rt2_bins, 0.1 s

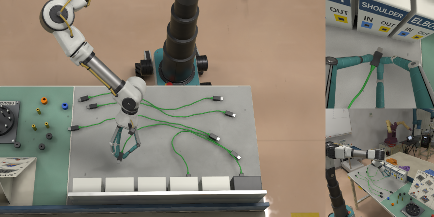R 606 -334 81, 52 -26 -81, -44 -90 1, 7, tips 0 -22 197, 5 2 199, -2 2 199. Base. Camera 1171 -298 1753, -40 8 -91, 11 99 4

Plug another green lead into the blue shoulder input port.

0 137 131 123 126 129 138 198 128 130 127 126 126 126 130 127 126 128 128 128
